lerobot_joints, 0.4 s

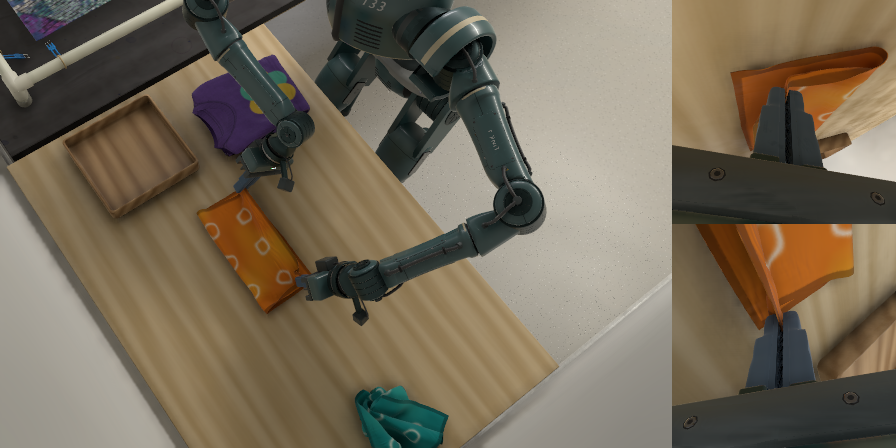R joints 86 -7 -111 89 -127 87 21, 459 73 837, 58 -17 -80, 80 -6 60, 2. L joints 81 74 -105 94 125 -41 75, 479 327 836, 31 -56 -77, 91 -6 41, 2. Torso joints 360. Base. Camera 789 751 2298, -28 -30 -91, -80 60 4
{"right_j1.pos": 86.3, "right_j2.pos": -6.9, "right_j3.pos": -110.9, "right_j4.pos": 89.1, "right_j5.pos": -127.5, "right_j6.pos": 87.0, "right_j7.pos": 21.4, "right_grip.pos": 2, "left_j1.pos": 81.0, "left_j2.pos": 74.5, "left_j3.pos": -104.7, "left_j4.pos": 93.9, "left_j5.pos": 124.8, "left_j6.pos": -41.5, "left_j7.pos": 75.3, "left_grip.pos": 2, "t1.pos": 360.2, "forward.pos": 0.0, "left.pos": 0.0, "turn_left.pos": 0.0}

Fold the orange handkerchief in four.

{"right_j1.pos": 85.0, "right_j2.pos": -8.2, "right_j3.pos": -112.6, "right_j4.pos": 88.9, "right_j5.pos": -129.2, "right_j6.pos": 87.8, "right_j7.pos": 23.9, "right_grip.pos": 0, "left_j1.pos": 79.8, "left_j2.pos": 75.2, "left_j3.pos": -105.2, "left_j4.pos": 95.2, "left_j5.pos": 123.5, "left_j6.pos": -39.3, "left_j7.pos": 75.0, "left_grip.pos": 0, "t1.pos": 360.2, "forward.pos": 0.0, "left.pos": 0.0, "turn_left.pos": 0.0}
